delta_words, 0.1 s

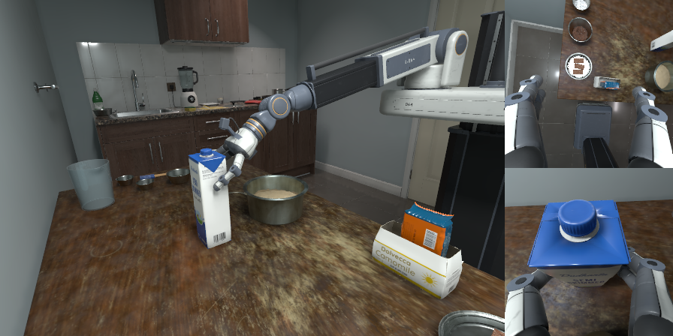R -109 218 582, -67 62 -42, -54 -1 84, 61, tips 0 -45 145, 12 33 146, -12 33 146. L 415 -11 305, -42 90 -12, -56 -15 82, 126, tips 0 75 145, 12 -74 147, -12 -74 147. Camera 380, -1 32 95, 100 4 0

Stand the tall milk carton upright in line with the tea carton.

R right 4 up 15 near 2 tipaway 0 close 15t500524497i500481495m500480495 L right 0 tipaway 0
